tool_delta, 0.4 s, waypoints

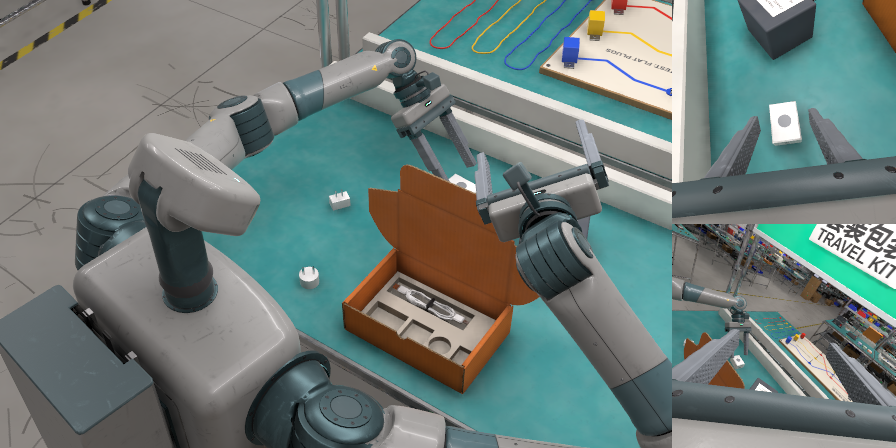R 225 832 966, 7 19 98, 93 -37 1, 128. L 177 1253 1393, 46 77 -44, -69 0 -73, 72. Base. Camera 1317, -4 71 71, 100 5 0

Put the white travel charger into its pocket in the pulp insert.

R500500500500500500500 L496500529500500500500
